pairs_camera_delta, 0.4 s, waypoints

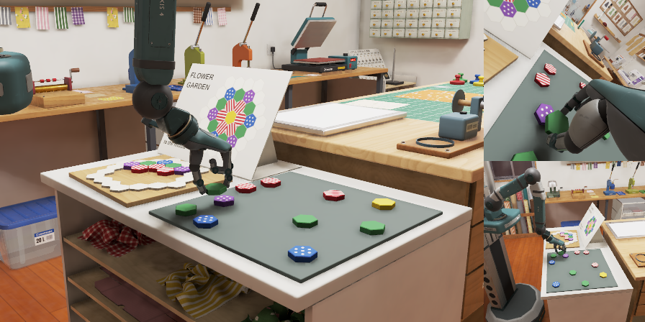R -56 50 1139, 8 94 33, 89 -22 40, 25, tips 15 19 124, 15 72 126, 6 44 64. Base. Camera 399, -1 -97 -25

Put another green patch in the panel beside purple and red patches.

position x=-96 y=-31 z=+121 rotation rx=+2.5 ry=-18.2 rz=-6.3 grip=-15 thumb thumb_x=+0 thumb_y=+7 thumb_z=-1 index index_x=+1 index_y=-7 index_z=-1 middle middle_x=+0 middle_y=+0 middle_z=+0 | base forward=+0 left=+0 turn_left=+0.0
